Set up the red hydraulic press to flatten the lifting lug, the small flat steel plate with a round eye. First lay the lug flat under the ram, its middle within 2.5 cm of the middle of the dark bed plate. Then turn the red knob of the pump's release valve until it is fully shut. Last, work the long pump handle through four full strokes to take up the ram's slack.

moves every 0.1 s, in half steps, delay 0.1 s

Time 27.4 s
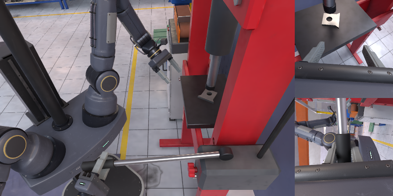C544 R455648336531494595520598500028e359661262 L522649437561564453439500420090e459544432

R507532491498500496500
R501500493498502506500
R495464491499502517500
R492436491499502524500e519430464
R495418491499500530500e527410460
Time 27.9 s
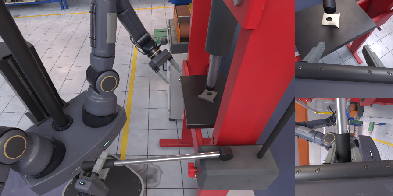C544 R455644336532496595514599499027e359660261 L522650437561564453439500420090e459544432

R499410492499500533500e530402462
R506402489501502534500
R512402489501502534500
R520402488501502534500
R527404488502502532500
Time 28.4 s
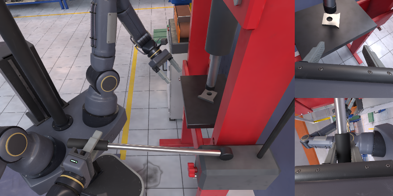C544 R455615336531507595481598499027e362631253 L522650437561564453439500420090e459544432

R532410489501502531500e560402502
R533420488502502530500e562412509
R527444488501502521500e554434510
R517470488500502513500
R502506488500502500500
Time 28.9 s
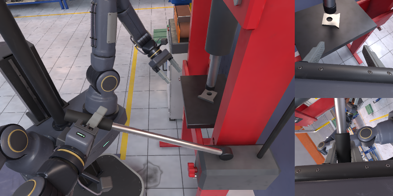C544 R463592336528513595456590500027e371605254 L522649437561564453439500420090e458544432

R487536490500502490500
R475568490499500479500
R466596491498500470500
R467614489499500466500e486610489
R470624489500500464500e485622496
